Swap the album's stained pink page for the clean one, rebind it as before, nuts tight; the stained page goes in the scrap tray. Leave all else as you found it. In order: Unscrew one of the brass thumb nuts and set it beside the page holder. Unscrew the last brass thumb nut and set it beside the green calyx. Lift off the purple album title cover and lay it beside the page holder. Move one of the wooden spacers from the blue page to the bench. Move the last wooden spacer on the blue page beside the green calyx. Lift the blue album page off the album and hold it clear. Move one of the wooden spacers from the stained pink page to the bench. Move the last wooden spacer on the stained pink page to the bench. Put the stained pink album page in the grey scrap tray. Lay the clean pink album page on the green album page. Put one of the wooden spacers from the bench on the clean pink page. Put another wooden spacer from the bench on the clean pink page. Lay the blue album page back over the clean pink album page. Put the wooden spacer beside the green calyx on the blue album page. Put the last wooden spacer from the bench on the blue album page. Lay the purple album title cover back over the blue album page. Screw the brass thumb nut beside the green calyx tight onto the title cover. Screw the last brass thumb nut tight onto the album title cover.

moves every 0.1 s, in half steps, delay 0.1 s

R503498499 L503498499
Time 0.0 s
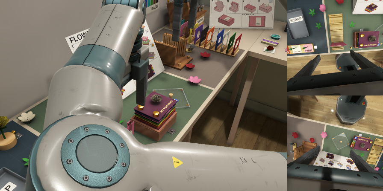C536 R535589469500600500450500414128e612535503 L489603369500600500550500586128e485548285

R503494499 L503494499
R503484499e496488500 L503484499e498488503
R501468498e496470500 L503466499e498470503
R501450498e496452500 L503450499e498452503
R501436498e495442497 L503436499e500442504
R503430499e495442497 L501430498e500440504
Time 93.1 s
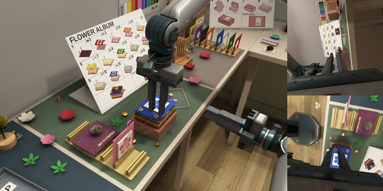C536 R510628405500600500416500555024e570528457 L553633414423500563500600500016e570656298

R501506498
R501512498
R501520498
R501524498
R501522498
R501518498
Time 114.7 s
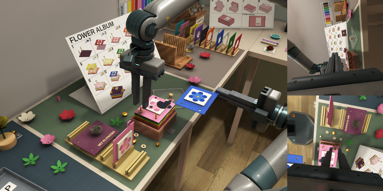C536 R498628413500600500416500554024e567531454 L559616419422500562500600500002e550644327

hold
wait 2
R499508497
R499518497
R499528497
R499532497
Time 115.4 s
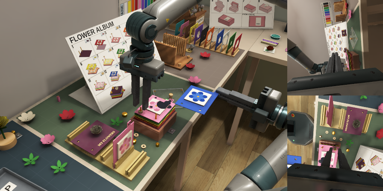C536 R498630413500600500416500555024e567532454 L559616419422500562500600500002e550644327

R501530498
R501524498
hold
R502504497500500500488
R502500497
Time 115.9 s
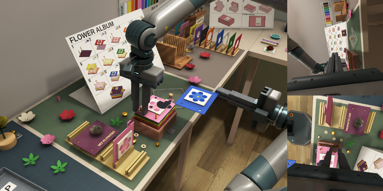C536 R498635413500600500416500555015e566536454 L559616419422500562500600500002e550644327

hold
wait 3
R501492498
R501484498
R501474498
R501468498
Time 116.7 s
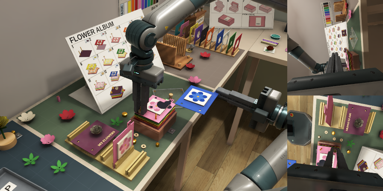C536 R498634413500600500416500555015e566535454 L559616419422500562500600500002e550644327

R501466498
R501464498
R501466498
R501466494
R508468474
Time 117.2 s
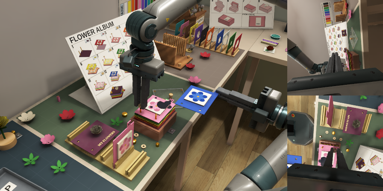C536 R498627413500600500416500555015e567531454 L559616419422500562500600500002e550644327

R517472450
R527490421e481478473
R531514405e474492469
R526552423
R515584453
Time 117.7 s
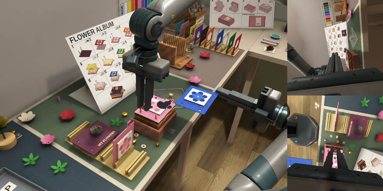C536 R501624403500600500416500555015e565528451 L559616419422500562500600500002e550644327

R506608481
R501616494
R502604497
R501586498
R502558497
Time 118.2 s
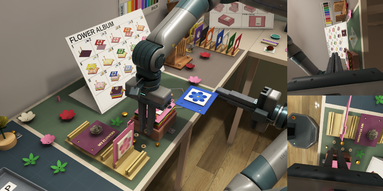C536 R503646398501600500416501555015e560542448 L559616419422500562500600500002e550644327

R501538498
R501518498
R500508500501500503509
hold
hold
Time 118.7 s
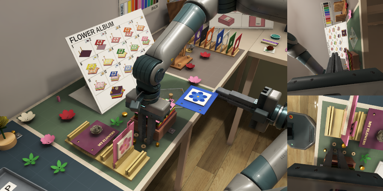C536 R503653398500600500416500554024e559546448 L559616419422500562500600500002e550644327

R501498498500500500500
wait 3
R501486498
R501470498e499478497
R501442498
R501418498
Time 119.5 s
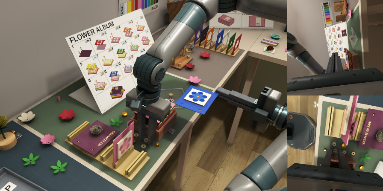C536 R503652398500600500416500554024e559545448 L559616419422500562500600500002e550644327

R502398497
R503390499500500500507
R506392510
R514402529501500498524
R524430562
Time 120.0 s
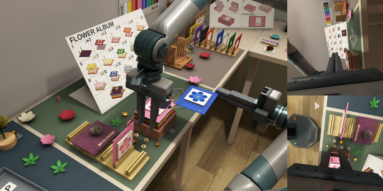C536 R503633398499600500416499554031e562532449 L559616419422500562500600500002e550644327

R535462592500500500520e565478560
R542492607e569492565
R540508603500500500500e565504560
R530520572
R518526540
